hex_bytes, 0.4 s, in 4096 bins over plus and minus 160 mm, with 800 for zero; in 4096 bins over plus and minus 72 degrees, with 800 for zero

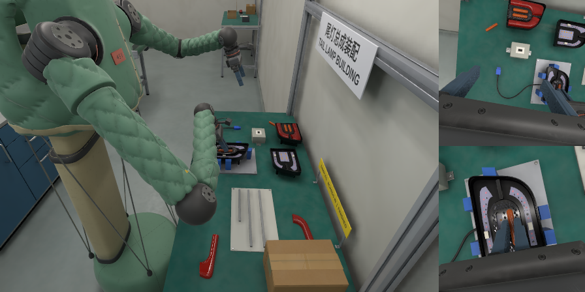R 30 732 999, 46 89 -2, -5 1 -100, 10. L 112 494 1259, 35 93 -5, -14 0 -99, 110. Base. Camera 1616, 0 58 81, 100 0 0

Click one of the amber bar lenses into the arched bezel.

8037FF805800800800C66800800800800800800000800800800
